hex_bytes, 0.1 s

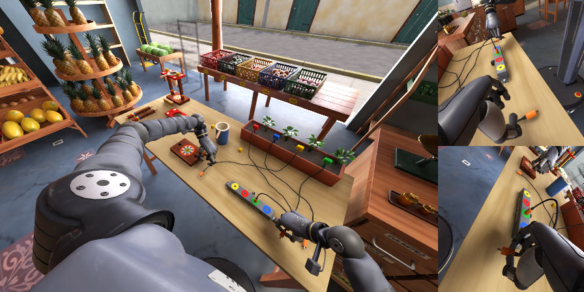R 248 637 146, 2 100 -3, -62 3 78, 2, tips 18 34 106, 19 57 108, 7 44 64, -10 41 57, -22 41 52. L -71 611 453, -19 93 -32, -81 4 59, 16, tips 17 -25 106, 17 -69 107, 7 -43 74, -10 -40 66, -21 -39 60. Base. Camera 1478, 0 73 69, 100 0 0

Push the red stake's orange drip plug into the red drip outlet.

8408417BE81369882BFF180080D7F38087F37F48008008008008008008008008007EE8148637F18587D5D69800800800800800800800800800800800800800800800800800800
